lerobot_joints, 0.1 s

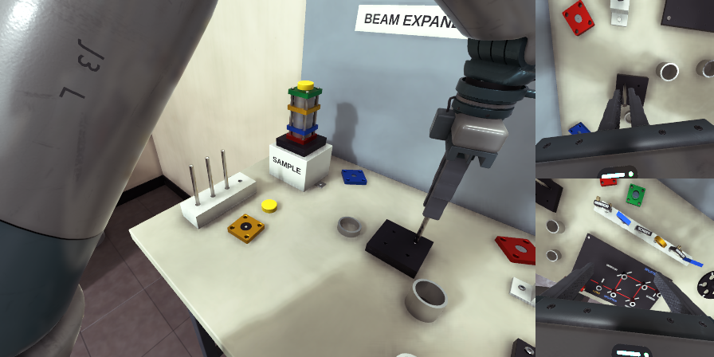R joints 6 134 21 117 141 -90 34, 365 -374 239, 0 0 -100, 0 -100 0, 128. L joints 147 -12 -141 85 -14 62 130, 547 -94 110, 0 0 -100, -100 9 0, 16. Torso joints 514. Base. Head 23 35. Camera 135 32 396, 76 32 -57, 39 -92 0
{"right_j1.pos": 5.7, "right_j2.pos": 133.6, "right_j3.pos": 21.3, "right_j4.pos": 117.3, "right_j5.pos": 140.6, "right_j6.pos": -90.0, "right_j7.pos": 33.7, "right_grip.pos": 100, "left_j1.pos": 146.6, "left_j2.pos": -12.5, "left_j3.pos": -140.9, "left_j4.pos": 85.2, "left_j5.pos": -13.7, "left_j6.pos": 61.6, "left_j7.pos": 130.4, "left_grip.pos": 13, "t1.pos": 513.5, "forward.pos": 0.0, "left.pos": 0.0, "turn_left.pos": 0.0, "pan.pos": 23.0, "tilt.pos": 34.7}

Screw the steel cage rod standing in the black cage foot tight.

{"right_j1.pos": 5.6, "right_j2.pos": 133.8, "right_j3.pos": 21.4, "right_j4.pos": 117.1, "right_j5.pos": 140.7, "right_j6.pos": -90.0, "right_j7.pos": 33.6, "right_grip.pos": 100, "left_j1.pos": 141.5, "left_j2.pos": -7.2, "left_j3.pos": -132.3, "left_j4.pos": 85.4, "left_j5.pos": -26.0, "left_j6.pos": 64.4, "left_j7.pos": 122.4, "left_grip.pos": 3, "t1.pos": 512.7, "forward.pos": 0.1, "left.pos": -0.1, "turn_left.pos": 0.0, "pan.pos": 23.0, "tilt.pos": 34.7}
